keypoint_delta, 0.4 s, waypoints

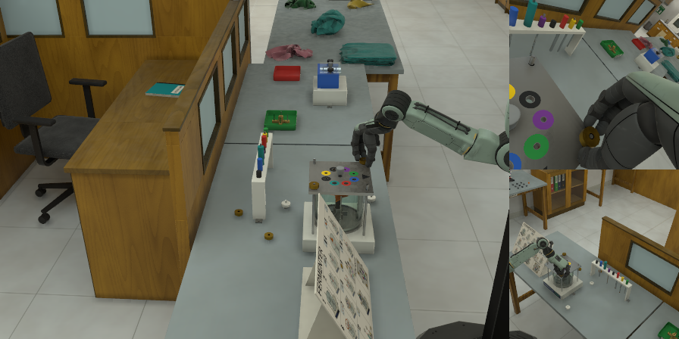R 322 916 1690, 0 100 1, -32 -1 95, 28, tips 19 32 148, 32 80 150, 8 79 149, -14 52 67. Base. Camera 1151, -1 49 87, 100 3 0

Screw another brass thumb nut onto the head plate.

R496497507502500495499500503t500500500i499501500m500502500r500497510 B500500500
